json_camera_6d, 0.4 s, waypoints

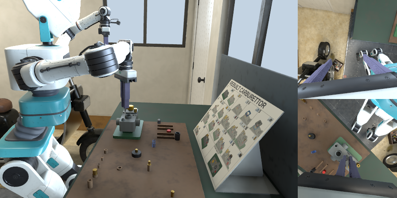R -108 27 984, -3 96 29, -54 -26 80, 12. L -282 -302 1424, -2 96 29, 22 29 -93, 128. Base. Camera 455, 2 -96 -29
{"right": {"position": [-0.108, 0.027, 0.984], "rotation": [-0.842, 0.134, -0.522, -0.538, -0.260, 0.802], "gripper": 0.012}, "left": {"position": [-0.282, -0.302, 1.424], "rotation": [0.976, -0.041, 0.215, 0.218, 0.292, -0.931], "gripper": 0.128}, "base": [0.000, 0.000, 0.000]}

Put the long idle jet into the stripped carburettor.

{"right": {"position": [-0.108, 0.031, 0.985], "rotation": [-0.843, 0.137, -0.520, -0.537, -0.261, 0.802], "gripper": 0.002}, "left": {"position": [-0.282, -0.302, 1.424], "rotation": [0.976, -0.041, 0.215, 0.218, 0.291, -0.931], "gripper": 0.128}, "base": [0.000, 0.000, 0.000]}
